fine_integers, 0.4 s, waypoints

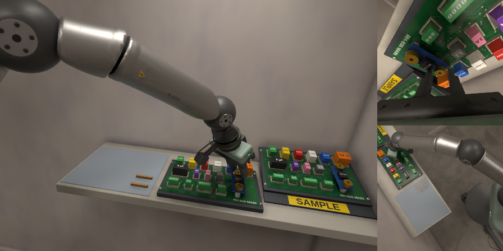R 789 -177 56, 50 -1 -87, 2 100 0, 30. Base. Camera 323 -486 401, 61 70 -37, 77 -63 6
78947,-17682,5646,248,26173,-113,3002,0,0,0

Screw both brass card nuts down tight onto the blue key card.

78901,-17667,5568,-4966,25921,1227,3002,-4,5,5
